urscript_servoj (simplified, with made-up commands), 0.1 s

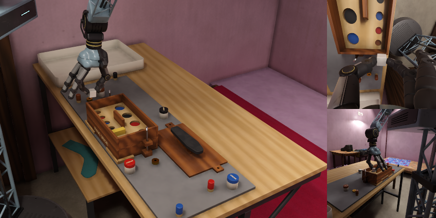R joints 1 70 45 132 83 -45 80, 343 268 173, -9 -8 -99, -72 -69 12, 23, tips 0 -24 175, 30 99 175, 0 22 178, -30 104 173. Torso joints 790. Camera 889 -1025 891, -16 85 -51, 98 20 2
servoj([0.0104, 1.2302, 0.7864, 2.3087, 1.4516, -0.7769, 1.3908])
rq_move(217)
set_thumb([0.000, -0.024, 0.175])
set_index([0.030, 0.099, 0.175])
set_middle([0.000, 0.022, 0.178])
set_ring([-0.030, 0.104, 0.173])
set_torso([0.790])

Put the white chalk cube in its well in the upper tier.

servoj([0.0953, 1.2089, 0.7667, 2.2650, 1.5635, -0.7751, 1.1920])
rq_move(242)
set_thumb([0.000, -0.015, 0.172])
set_index([0.030, 0.098, 0.176])
set_middle([0.000, 0.007, 0.172])
set_ring([-0.030, 0.103, 0.173])
